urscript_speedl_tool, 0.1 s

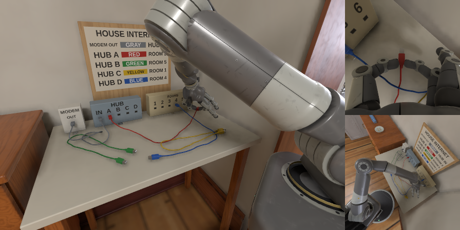R 148 341 820, 31 86 41, 89 -10 -45, 11, tips 0 -20 157, 30 94 177, 0 14 160, -30 102 173. Base. Camera 1223, 0 42 91, 100 -1 0

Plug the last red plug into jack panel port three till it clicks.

speedl(in_tool([-0.020, -0.156, -0.079, 0.45, 0.13, -0.94]), a=5)
rq_move(255)
set_thumb([0.000, 0.013, -0.008])
set_index([0.000, 0.000, 0.000])
set_middle([0.000, -0.023, -0.013])
set_ring([0.000, -0.026, 0.011])
set_base([0.000, 0.000, 0.00])
